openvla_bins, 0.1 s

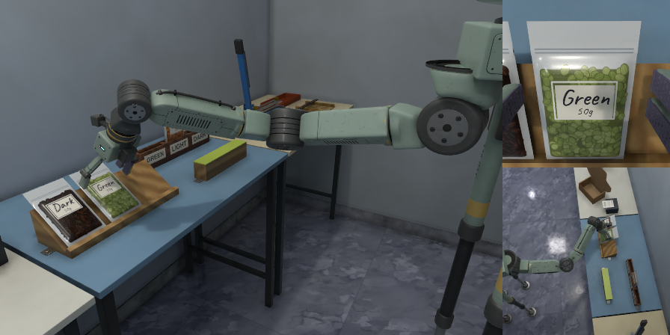R -363 20 905, -49 64 59, 51 -34 79, 106. Base. Camera 484, 0 -92 -40

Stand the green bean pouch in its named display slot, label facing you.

126 130 130 128 126 127 224 128 128 128
